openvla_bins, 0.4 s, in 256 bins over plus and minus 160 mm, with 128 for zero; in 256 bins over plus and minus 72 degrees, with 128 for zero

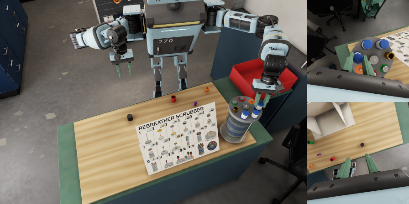R -145 -147 1046, 10 80 60, -97 20 -10, 44. L 512 11 962, -1 85 53, -98 -11 15, 25. Base. Camera 1084, -5 -62 -78

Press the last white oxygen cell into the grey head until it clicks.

128 128 128 128 128 128 101 128 132 133 128 128 128 40 128 128 128
